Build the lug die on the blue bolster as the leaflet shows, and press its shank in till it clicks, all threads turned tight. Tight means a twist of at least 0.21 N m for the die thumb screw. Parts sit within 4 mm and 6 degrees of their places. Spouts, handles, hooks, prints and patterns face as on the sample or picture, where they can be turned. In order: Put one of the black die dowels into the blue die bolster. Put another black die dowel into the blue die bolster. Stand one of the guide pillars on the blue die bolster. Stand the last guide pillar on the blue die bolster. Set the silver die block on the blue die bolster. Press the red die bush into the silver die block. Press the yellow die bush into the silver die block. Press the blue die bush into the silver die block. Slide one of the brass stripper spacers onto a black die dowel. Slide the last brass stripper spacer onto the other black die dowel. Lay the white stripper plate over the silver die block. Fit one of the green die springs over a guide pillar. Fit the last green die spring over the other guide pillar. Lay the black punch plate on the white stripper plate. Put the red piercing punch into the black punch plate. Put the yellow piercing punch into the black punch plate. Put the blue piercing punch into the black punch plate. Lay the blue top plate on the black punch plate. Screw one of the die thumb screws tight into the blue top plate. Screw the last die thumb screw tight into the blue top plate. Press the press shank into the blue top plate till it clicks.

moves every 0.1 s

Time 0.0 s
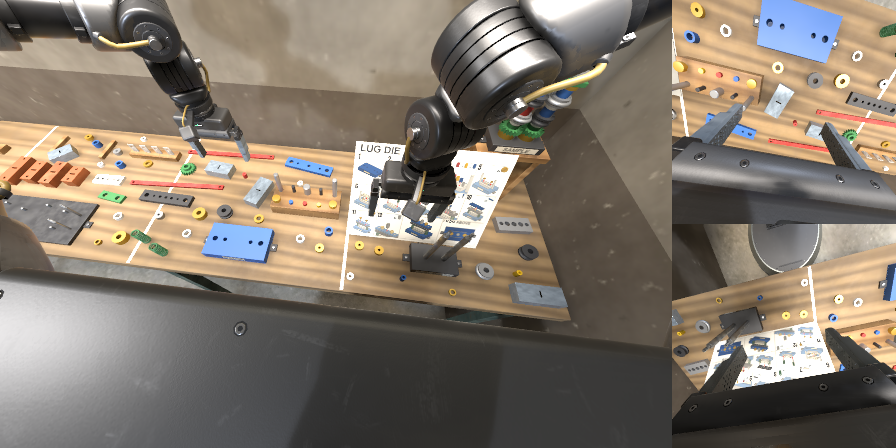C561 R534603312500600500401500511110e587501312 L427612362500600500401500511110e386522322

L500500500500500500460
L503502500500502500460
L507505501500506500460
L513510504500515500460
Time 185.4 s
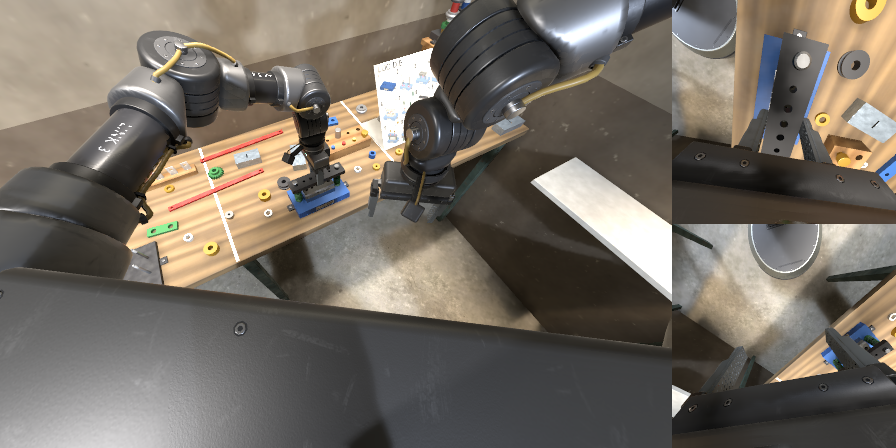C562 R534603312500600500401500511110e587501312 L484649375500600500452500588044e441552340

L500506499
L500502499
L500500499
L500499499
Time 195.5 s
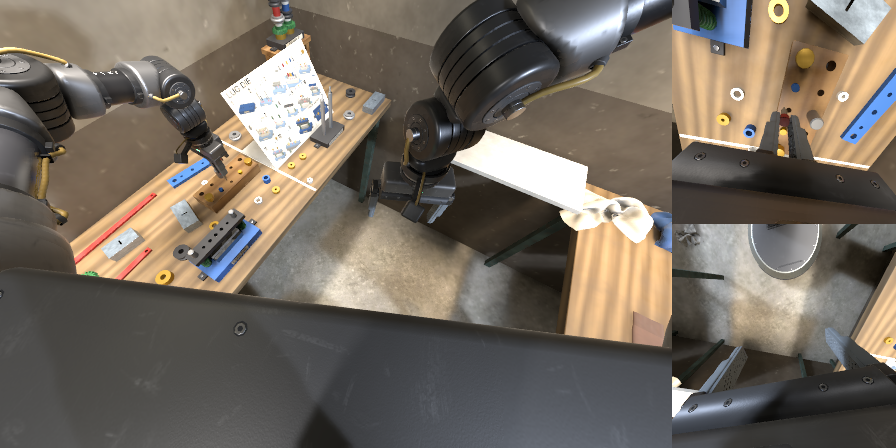C562 R534603312500600500401500511110e587501312 L406645376500600501415499552013e387549326

L503479452
L503485448
L504489447
L505491447e474495475
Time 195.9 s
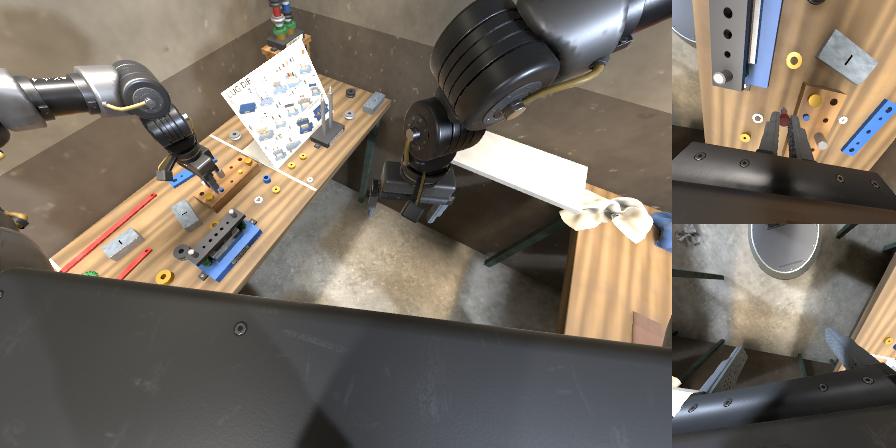C561 R534603312500600500401500511110e587501312 L408638355500600501415499553013e372545315

L505491447e477495476
L504491446e478496476
L504492446e480498477
L504494447e485500480
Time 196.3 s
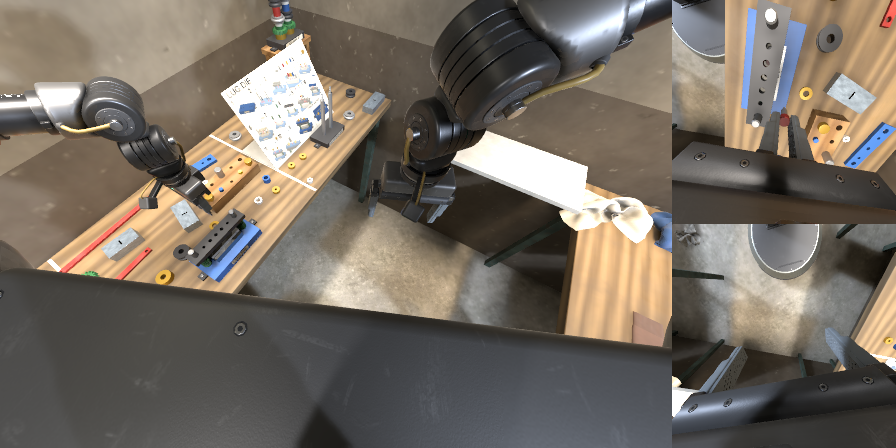C561 R534603312500600500401500511110e587501312 L409635334500600501415499553013e363543305

L503499451e488503483
L503505460e490505487
L502510472
L501512485
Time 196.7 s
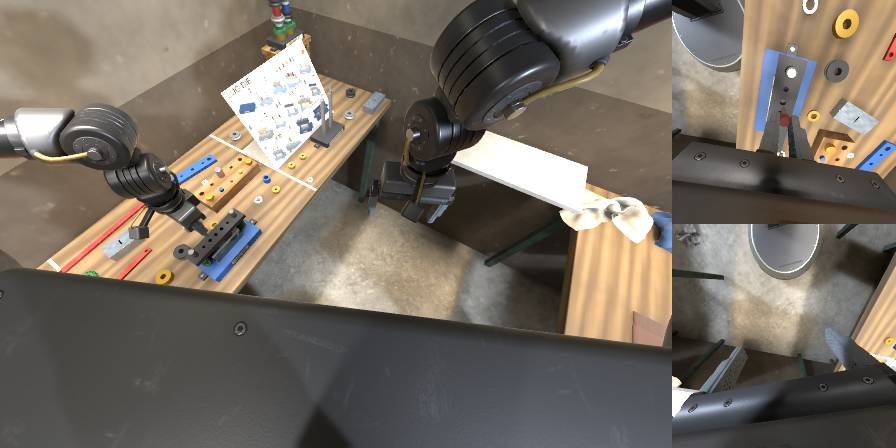C561 R534603312500600500401500511110e587501312 L410637319500600500415500553013e359545299

L501509495
L501505499
hold
L500500500
hold
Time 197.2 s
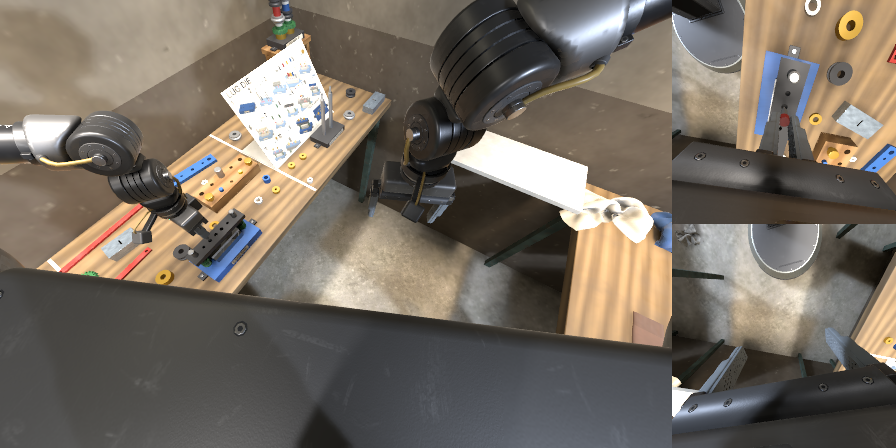C561 R534603312500600500401500511110e587501312 L411639318500600500415500553013e359546299

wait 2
L500501500
L500502500
L500504500
L500504500
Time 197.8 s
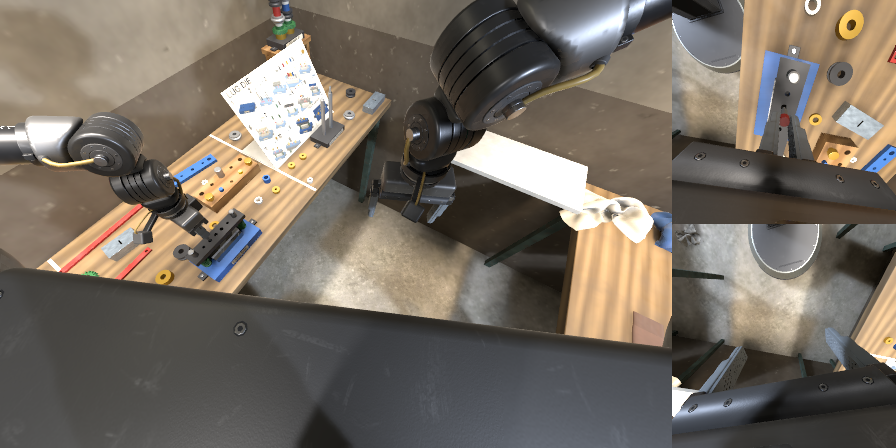C561 R534603312500600500401500511110e587501312 L411640318500600500415500553013e359547299

L500505500
L500507500
L500509500
L500513500
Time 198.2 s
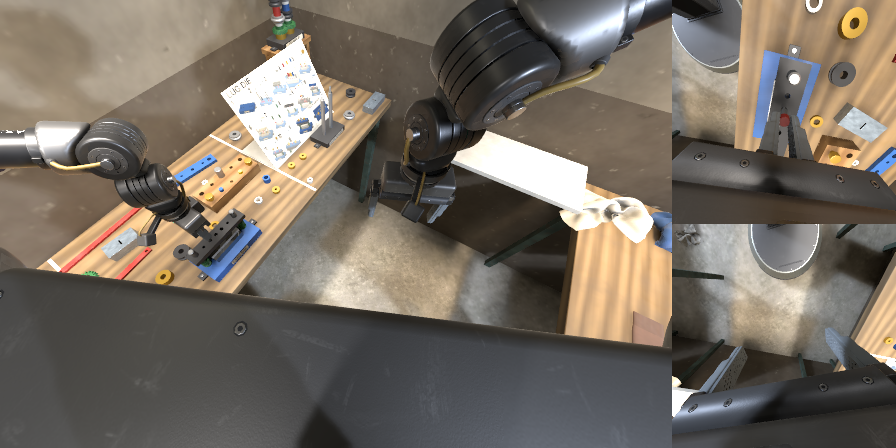C561 R534603312500600500401500511110e587501312 L411643318500600500415500553013e359549300

L500515500
L500513499
L500509500
L501506500
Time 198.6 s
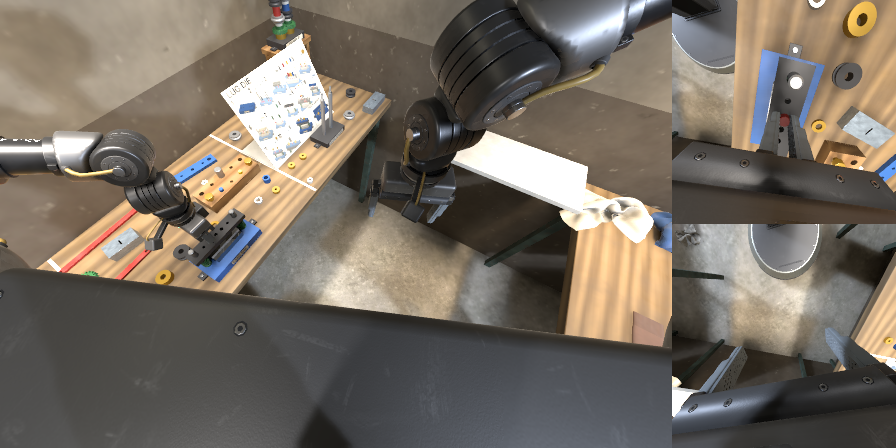C561 R534603312500600500401500511110e587501312 L410648318500600500415500552013e360551301

L501503500
L500501500
hold
hold
L500501500500500500515
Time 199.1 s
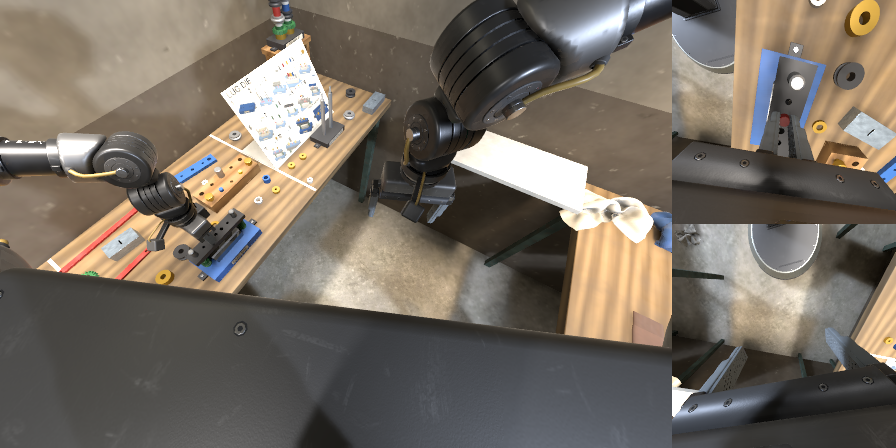C561 R534603312500600500401500511110e587501312 L411649319500600500415500553013e360552301

hold
hold
hold
hold
hold
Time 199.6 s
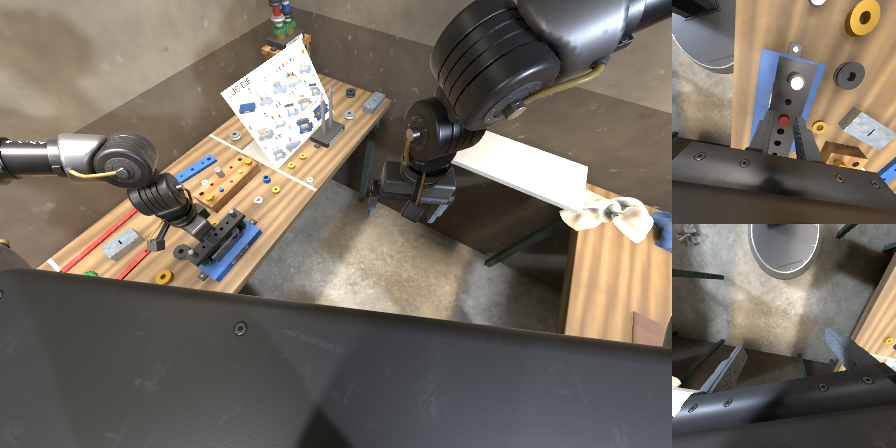C561 R534603312500600500401500511110e587501312 L411649318500600500415500553028e360552301

L500496499
L500491499
L500484505
L501477513
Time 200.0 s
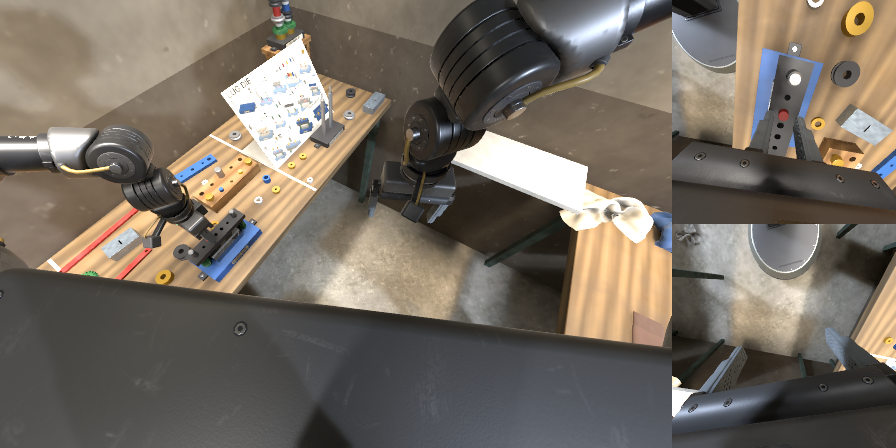C561 R534603312500600500401500511110e587501312 L411645320500600500415500553028e359550300

L501479526e507485508
L501489541e513487517
L501499552e519494523
L501506555
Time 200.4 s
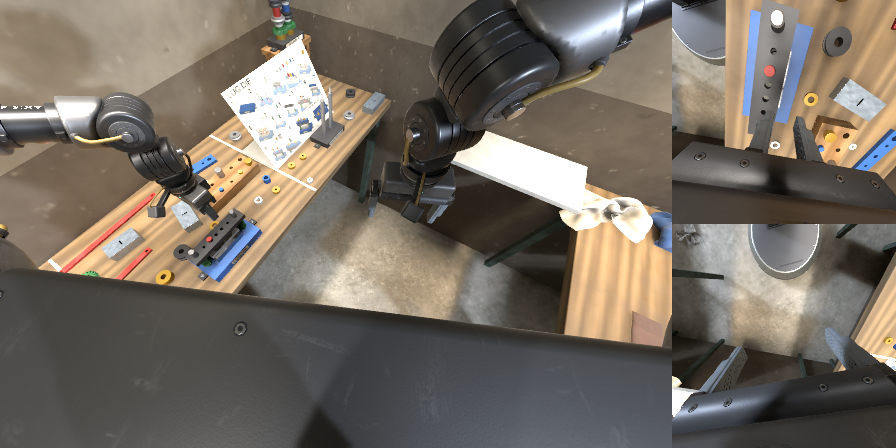C561 R534603312500600500401500511110e587501312 L411641337500600500415500553028e364546306

L501511555
L501512554
L501512553
L502512554
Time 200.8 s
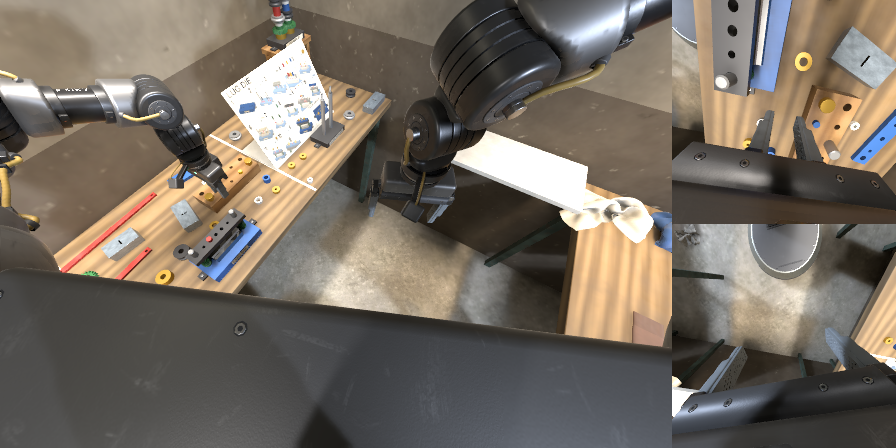C561 R534603312500600500401500511110e587501312 L411646359500600499415501553028e374548317

L502513554e537506529
L501513555
L501514554
L500517551
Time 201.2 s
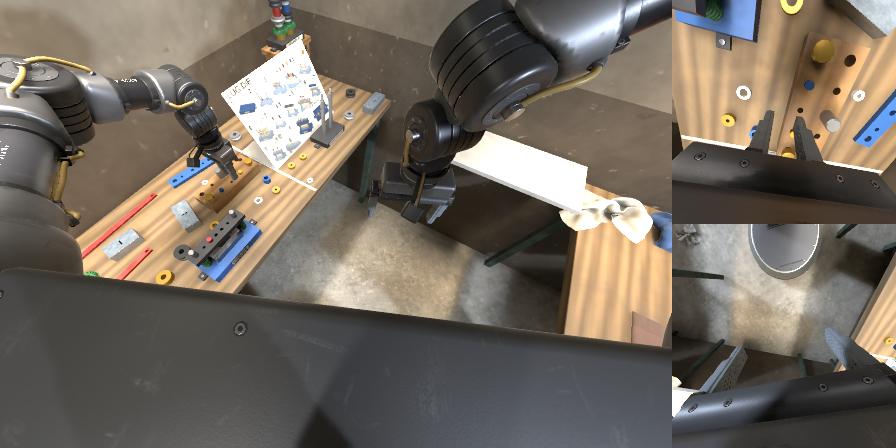C561 R534603312500600500401500511110e587502312 L411652381501600499415501553028e391553329

L500521544
L500525533
L501525520
L500520509
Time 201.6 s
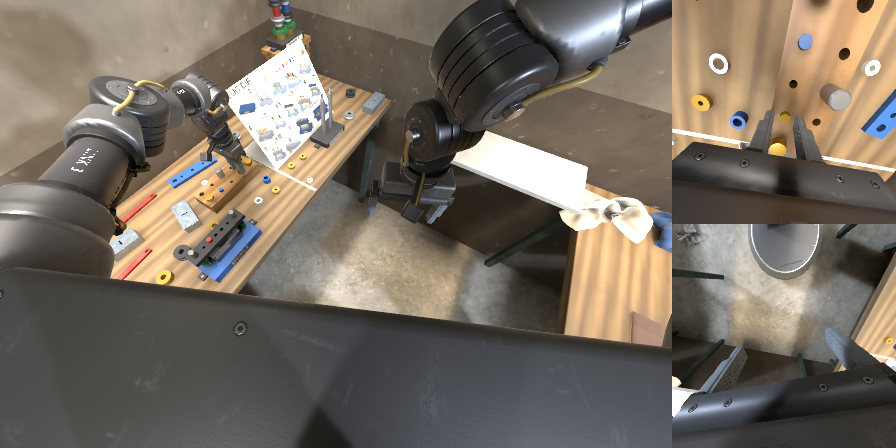C562 R534603312500600500401500511110e586502312 L411661393500600500415501553028e413564336

L499514502
hold
L499502500
hold
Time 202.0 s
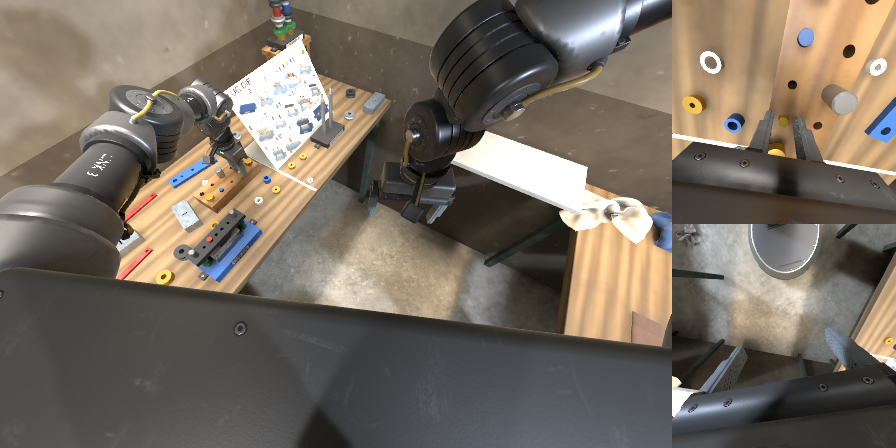C561 R534603312500600500401500511110e587502312 L411664394500600500415500553028e417568336

hold
L501500500500500500472
hold
L500500499
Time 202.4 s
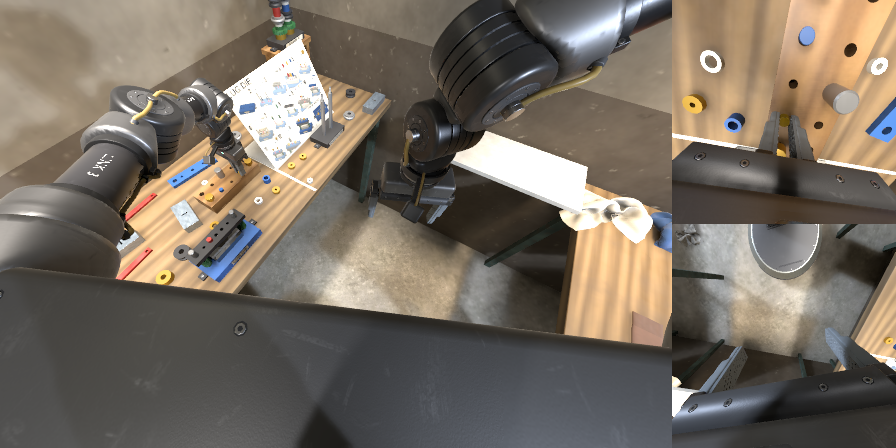C561 R534603312500600500401500511110e587502312 L411664394500600500415500553013e417568336

hold
hold
L500495500
L500488500
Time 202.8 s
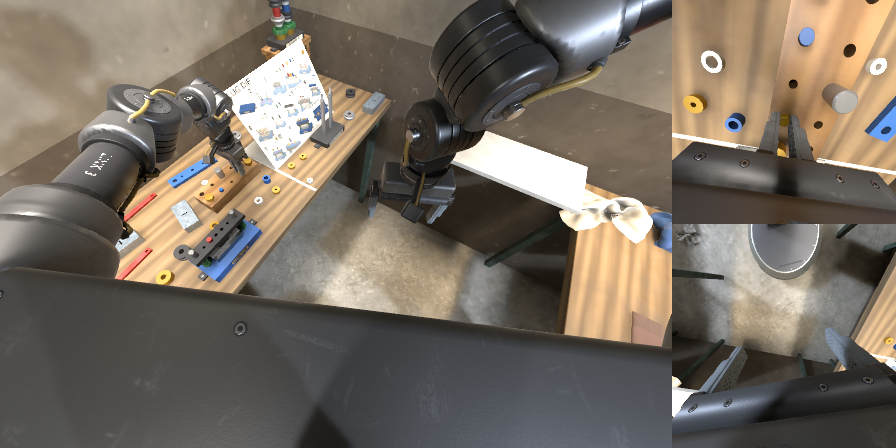C562 R534603312500600500401500511110e587502312 L411663394500600500415500553013e416568336

L500477499
L500468497
L500462488
L501461475e452461486
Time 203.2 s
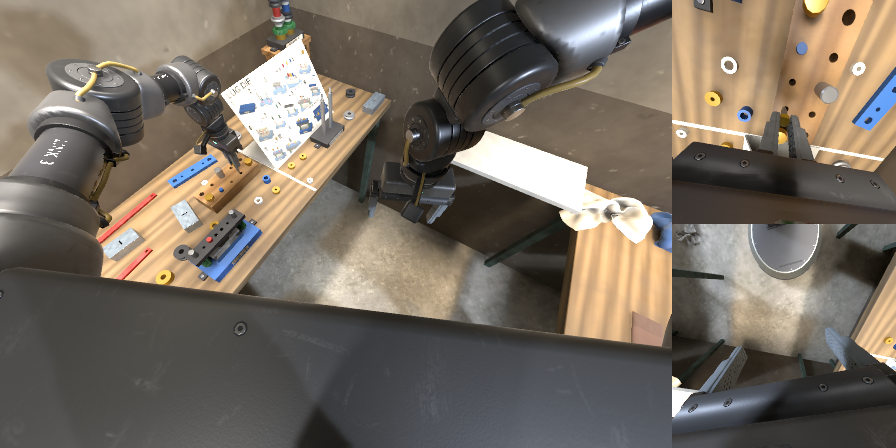C562 R534603312500600500401500511110e587502312 L411652392500600500415500553013e406558335

L501466461
L500475450
L501482445
L501487443
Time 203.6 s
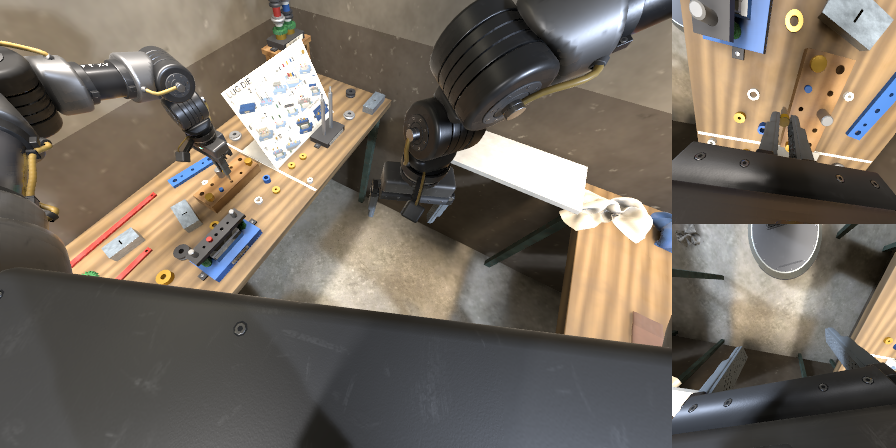C561 R534603312500600500401500511110e587501312 L412640374500600501415499553013e385547325

L501489442e464492472
L502490442e467492473
L502491442e471494474
L501491442e475496475
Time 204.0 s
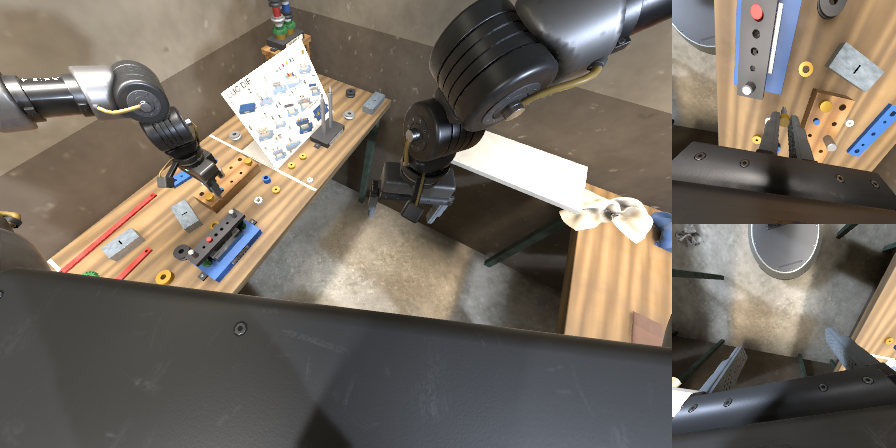C561 R534603312500600500401500511110e587502312 L413635348500600501415499553013e370544313

L501491443e479491477
L501495443e482492479
L501503449e487498484
L501510460e491507489
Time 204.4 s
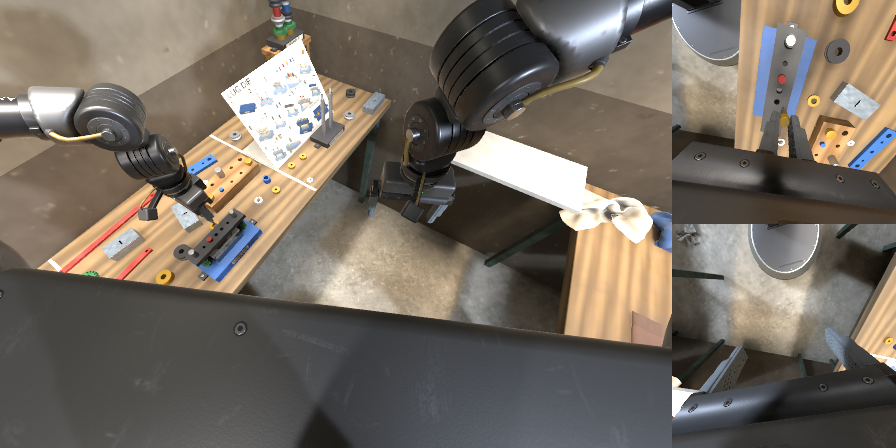C561 R534603312500600500401500511110e587502312 L413634327500600501415499553013e363542305

L501515476e497511496
L500515490e500508500
L500509499e502504502
L500504500
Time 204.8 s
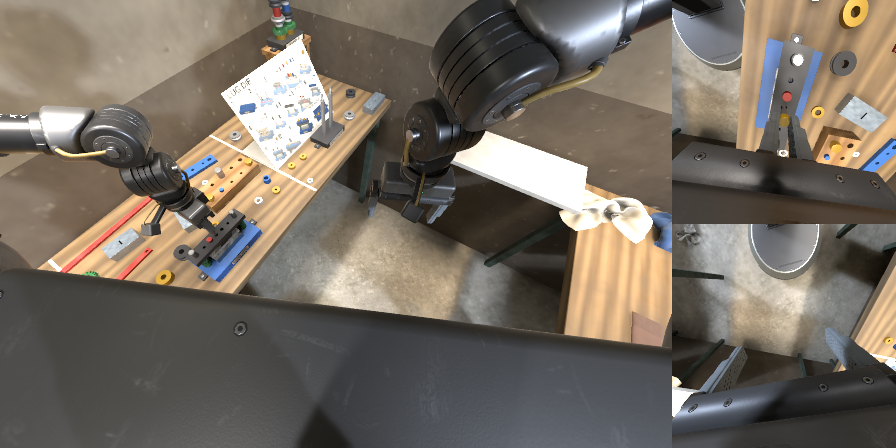C561 R534603312500600500401500511110e587502312 L413639323500600500415500553013e362545304

hold
hold
hold
hold
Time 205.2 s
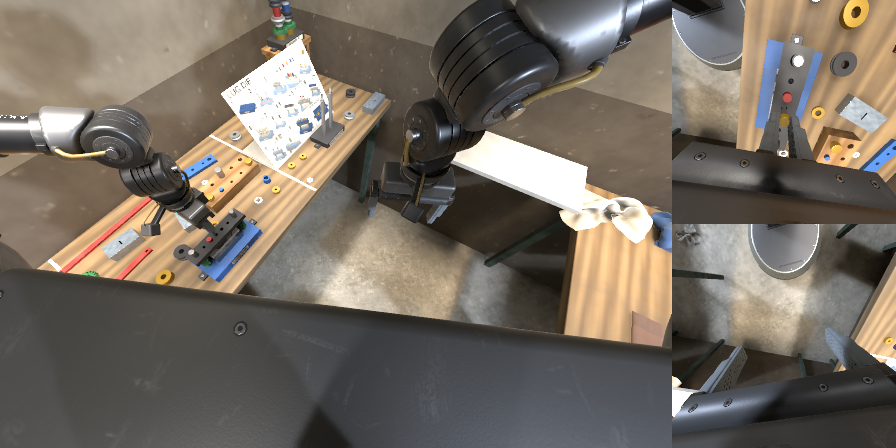C561 R534603312500600500401500511110e587502312 L413639323500600500415500553013e362545304

L501500501
L501501501
L501503500
L500504499
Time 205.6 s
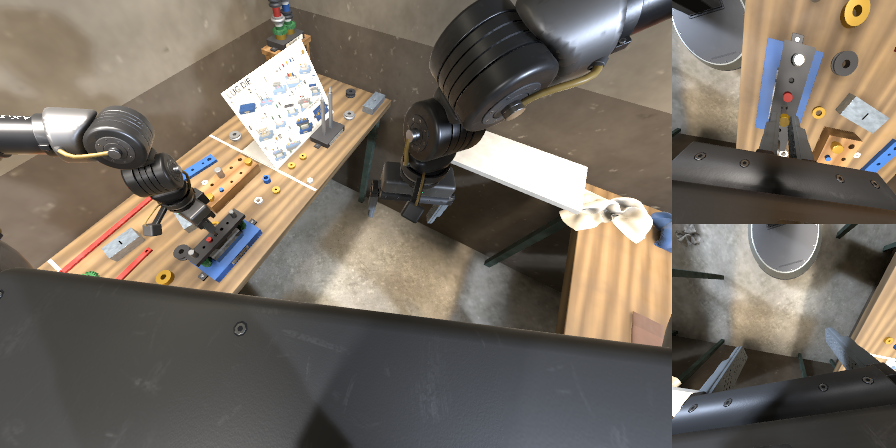C561 R534603312500600500401500511110e587502312 L414640323500600500415500553013e362545304

L500505500
L500507500
L500509500
L500513500
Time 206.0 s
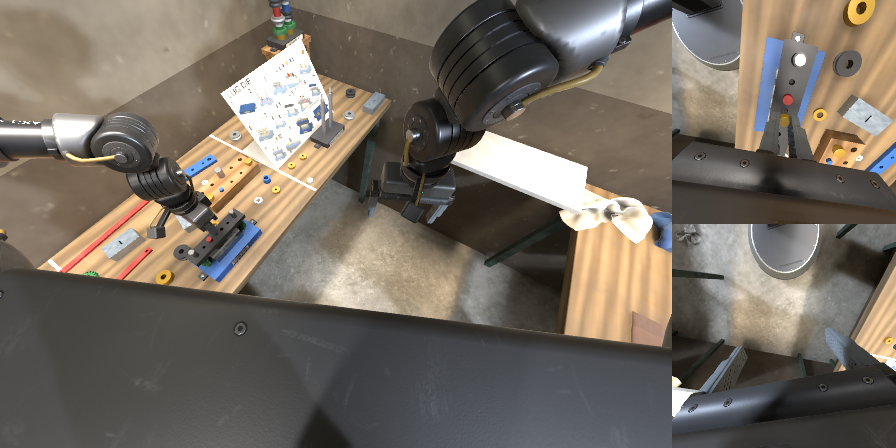C561 R534603312500600500401500511110e587502312 L413643323500600500415500553013e362547305

L500515500
L500513500
L500509500
L500506499
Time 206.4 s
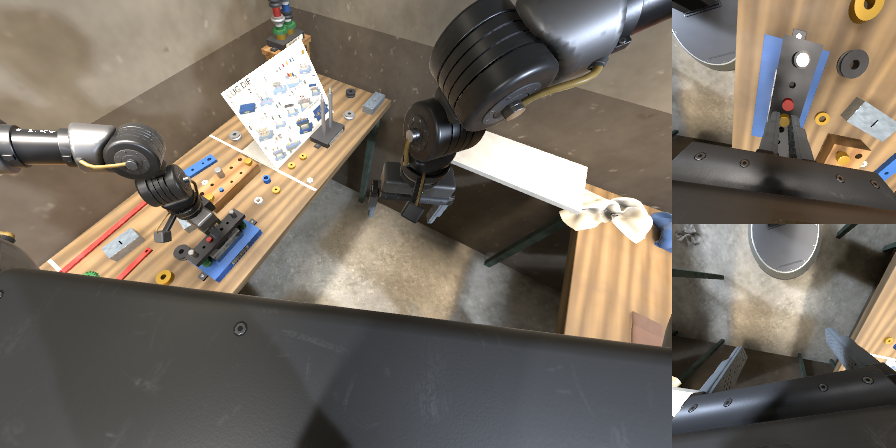C561 R534603312500600500401500511110e587502312 L413648323500600500415500553013e363550305

hold
L500501500
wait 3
L500500500500500500515
hold
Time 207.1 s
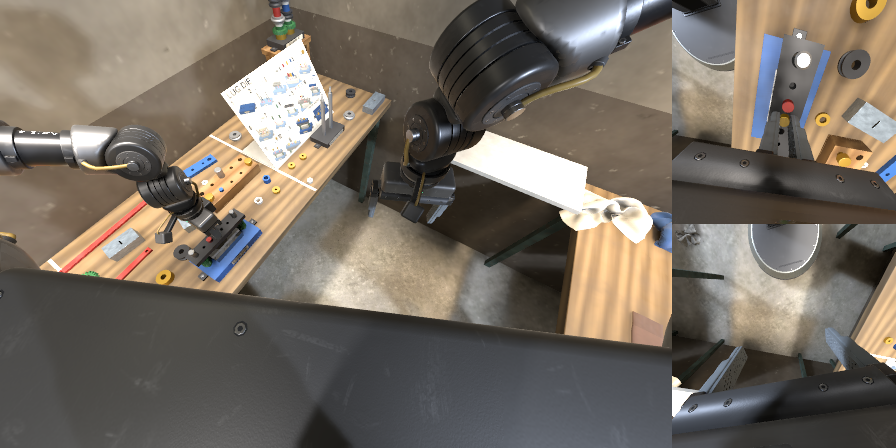C561 R534603312500600500401500511110e587502312 L413649323500600500415500553013e363551305

hold
hold
hold
hold
L500497500
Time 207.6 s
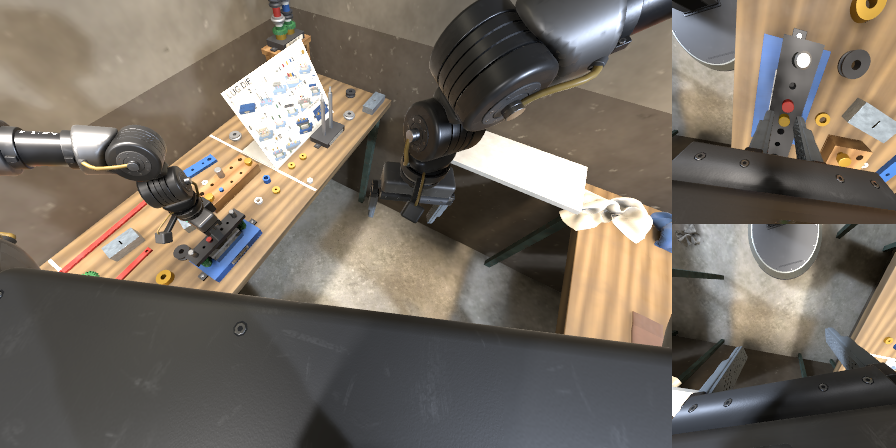C561 R534603312500600500401500511110e587502312 L413649323500600500415500553028e363551305

L500491500
L499488506
L496489517
L491494531
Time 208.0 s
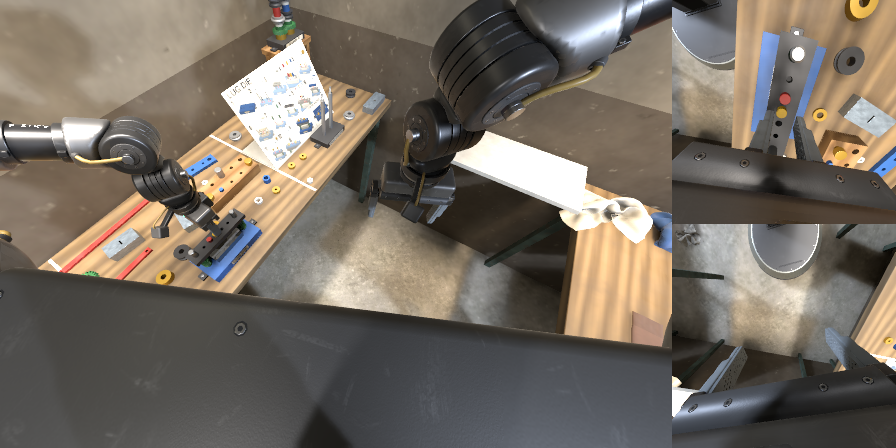C561 R534603312500600500401500511110e587502312 L412645326500600500415500553028e363549305

L488500544
L486505550e512497514
L486507552
L485508552
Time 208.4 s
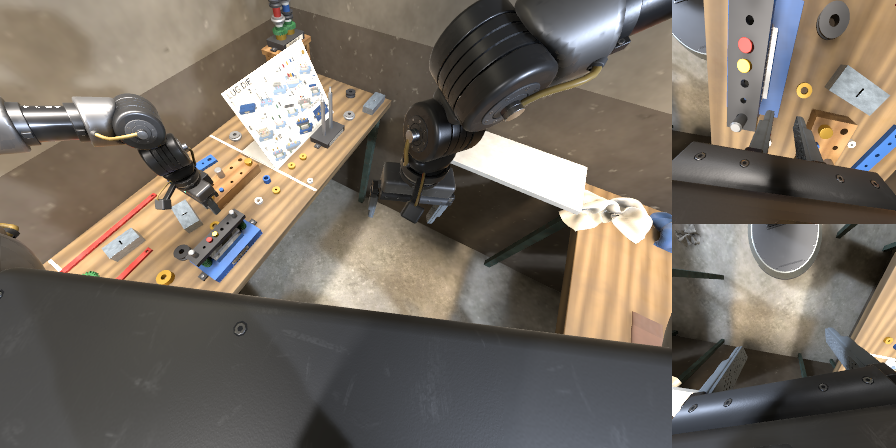C561 R534604312500600500401500511110e587502312 L407647345500600500415501553028e367548310

L486509551
L486512550
L486518548
L488525539e528515522
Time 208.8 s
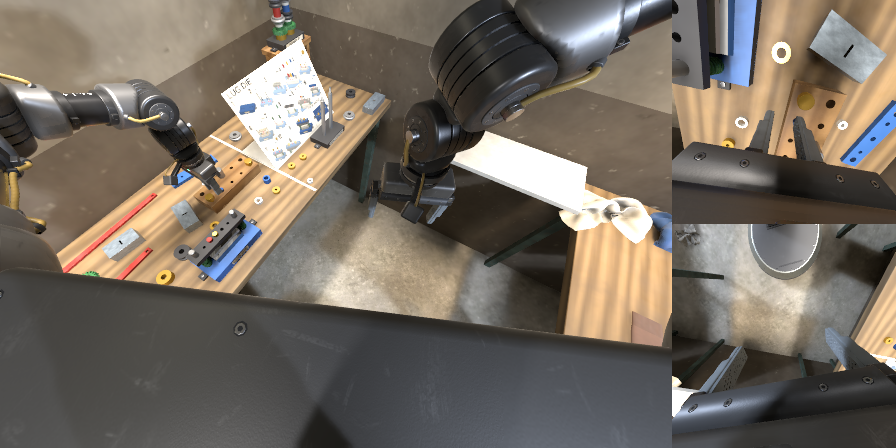C561 R534604312500600500401500511110e587502312 L401652366501600499415501553028e377552319

L492530527e525518518
L496528514
L499521504
L500512499
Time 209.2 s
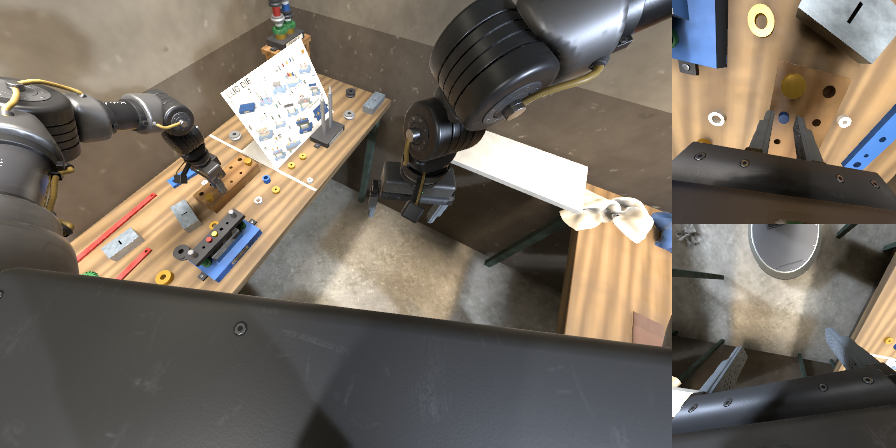C562 R534603312500600500401500511110e587501312 L399662373500600499415501553028e384558324

L500505499
hold
hold
L500500500500500500472
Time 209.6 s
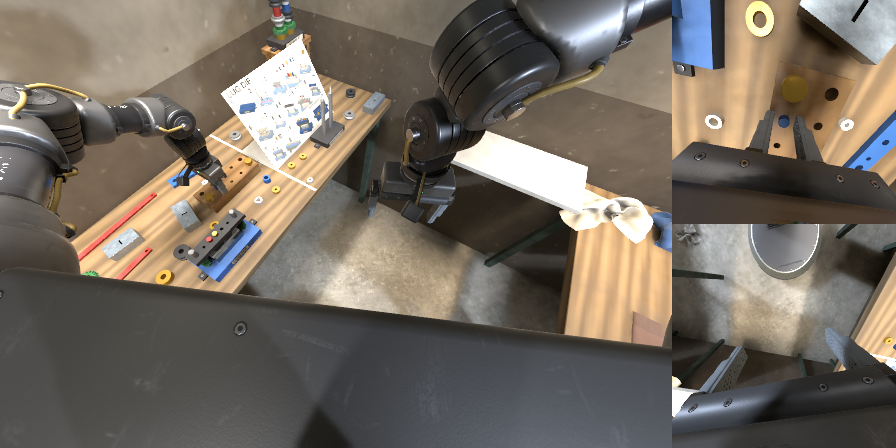C561 R534603312500600500401500511110e587501312 L399664373500600500415500553028e385559324

L500500500
hold
hold
hold
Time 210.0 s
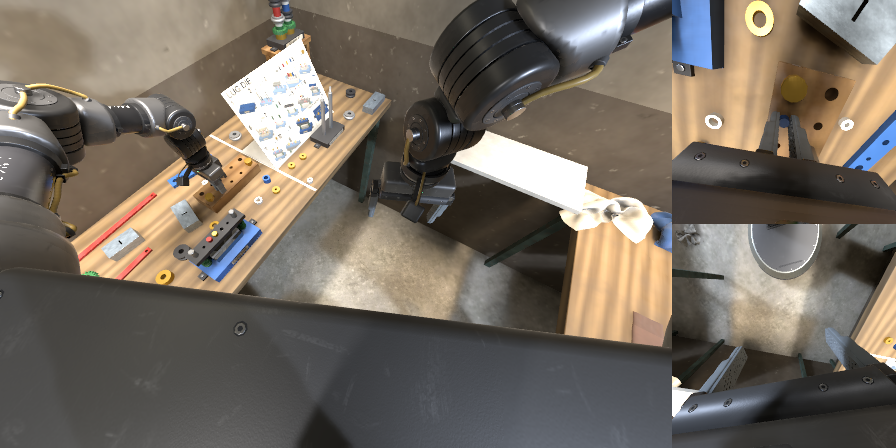C561 R534603312500600500401500511110e587501312 L399664373500600500415500553014e385559324

hold
L501499500
L501494500
L500487500
L500476499
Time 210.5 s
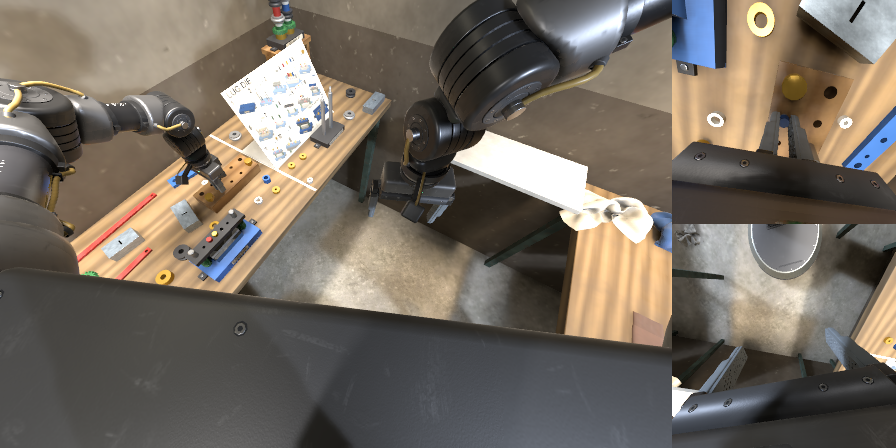C562 R534603312500600500401500511110e587501312 L399662373500600500415500553013e384557324

L501467497
L505461488
Re501500500 L509461475e479473485
L514467462
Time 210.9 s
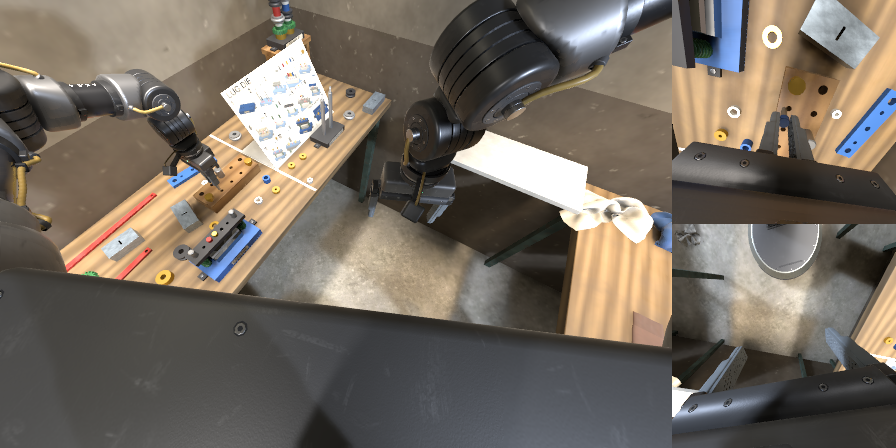C562 R534603312500600500401500511110e587501312 L401647368500600501415500553013e377548319

L517475453
L519483448
L520487447
L520489447e486494485
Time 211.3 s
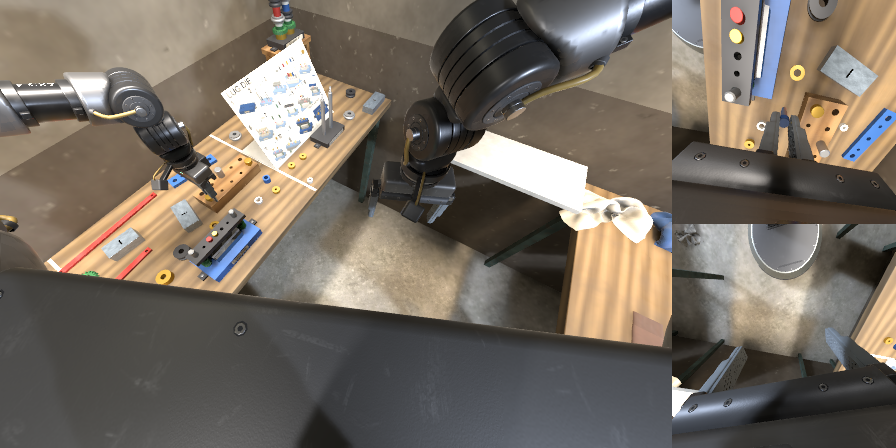C561 R534603312500600500401500511110e587501312 L408638349500600501415499553013e368544311

L519490448
L518495453
L515501462499499500500
L509507476
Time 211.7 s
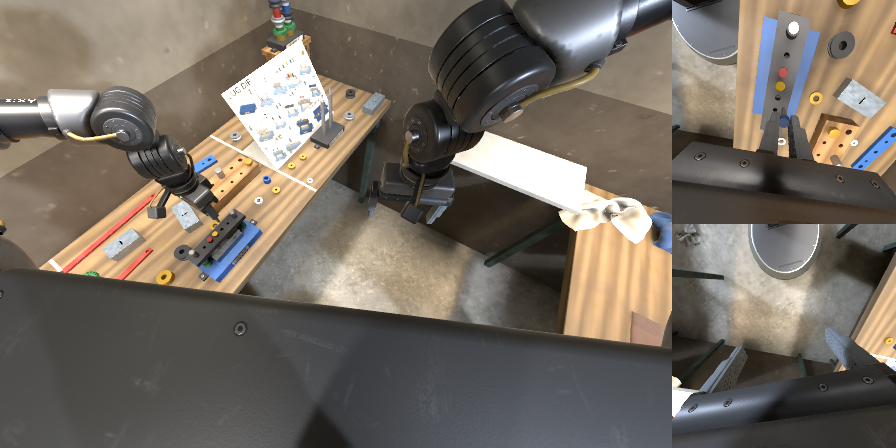C561 R534604312500600500401500511110e587502313 L415637330500600501415500552013e365544308

L503511490
L501509498
hold
hold
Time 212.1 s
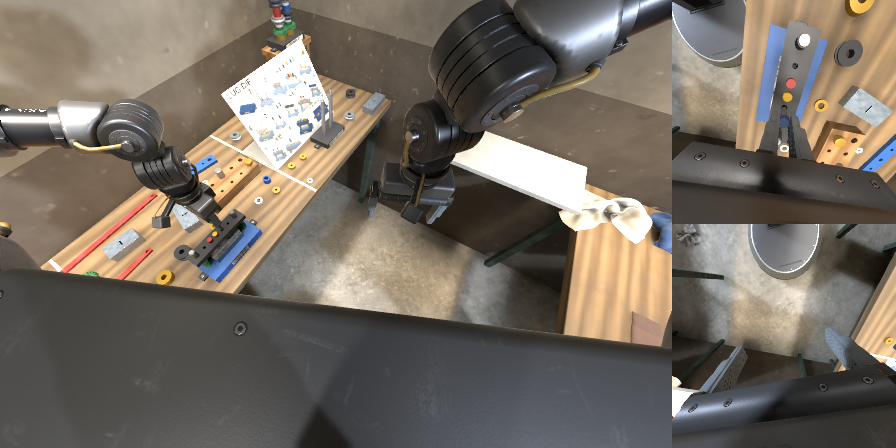C562 R534604312500600500401500511110e587502312 L416640327500600500415500552013e365546308

hold
hold
L500501500
hold
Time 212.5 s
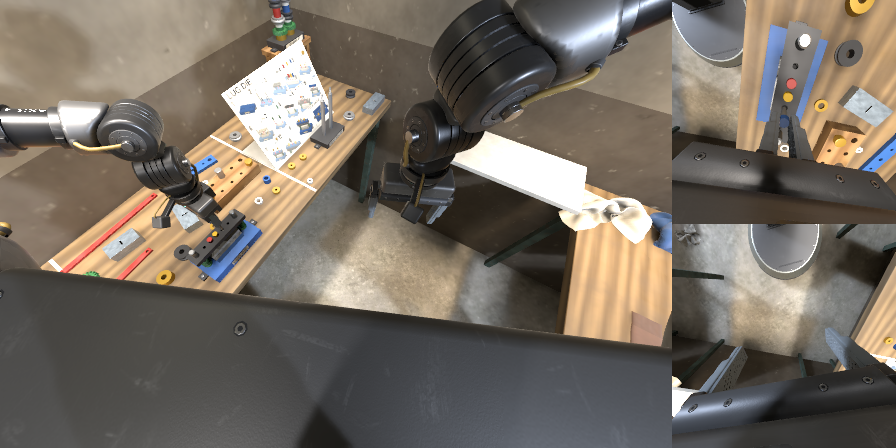C561 R534604312500600500401500511110e587502313 L416640327500600500415500552013e365546308

L500503500
L500503500
L500504500
L500505500
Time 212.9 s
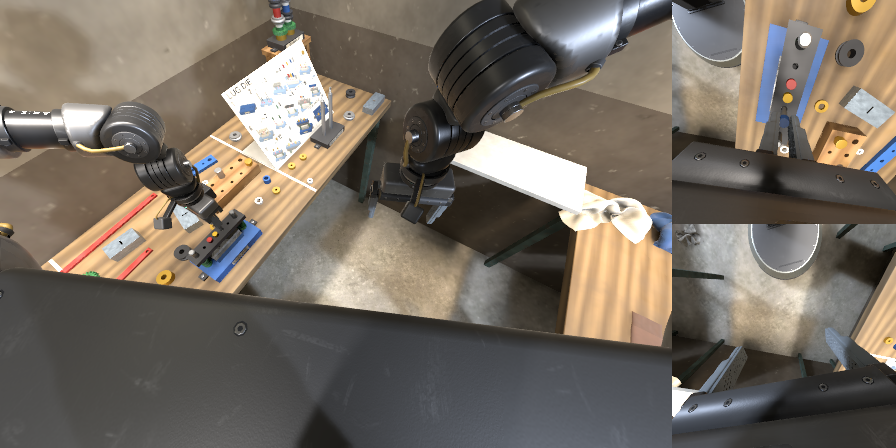C561 R534604312500600500401500511110e587502312 L416641327500600500415500552013e365547308

L500507500
L500509500
L500513499
L500515499500500499500
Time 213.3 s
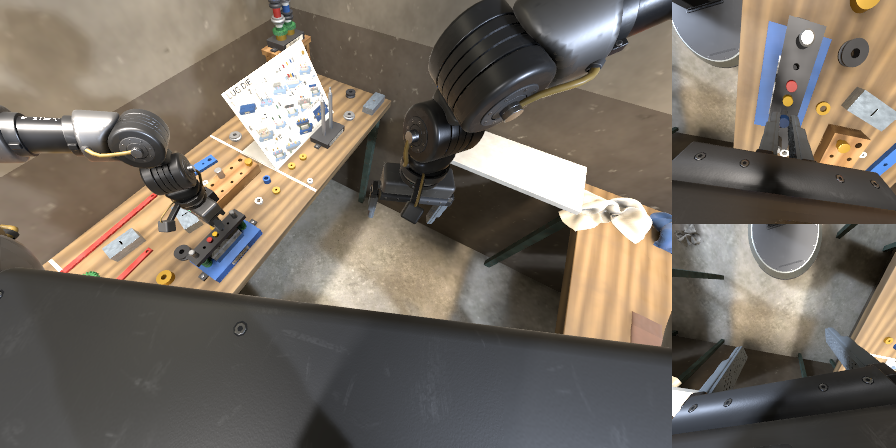C561 R534604312500600500401500511110e587502312 L416645327500600500415500552013e366549308

L500513500
L500509500
L500505500
L501503500
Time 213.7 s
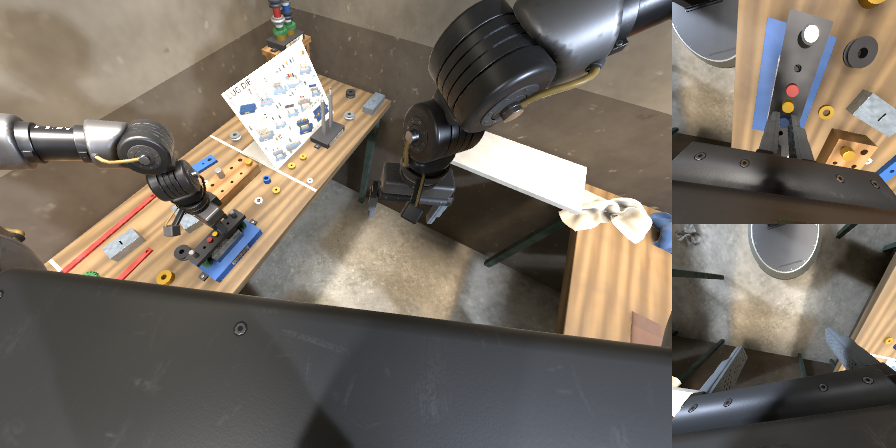C561 R534604312500600500401500511110e587502312 L416650327501600500415501552013e366552308

hold
hold
hold
L500501500500500500540
L500501500500500500540
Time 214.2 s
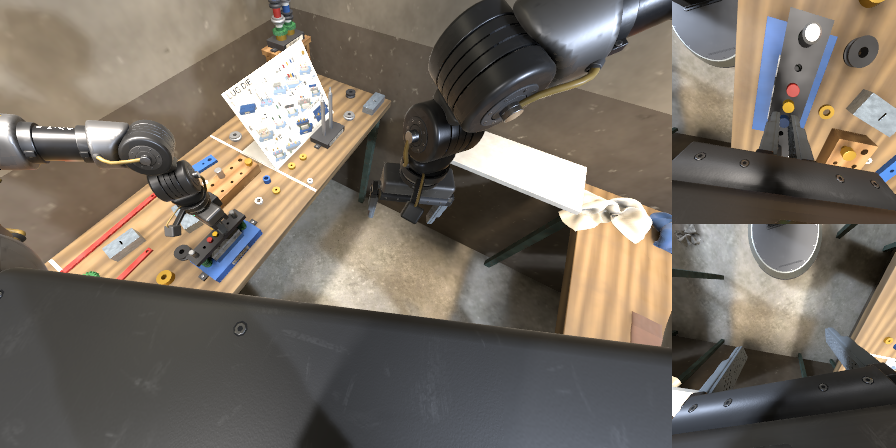C561 R534604312500600500401500511110e587502313 L416650327500600500415500552013e366552309

L500501500500500500540
L500501500500500500540
L500500500500500500531
hold
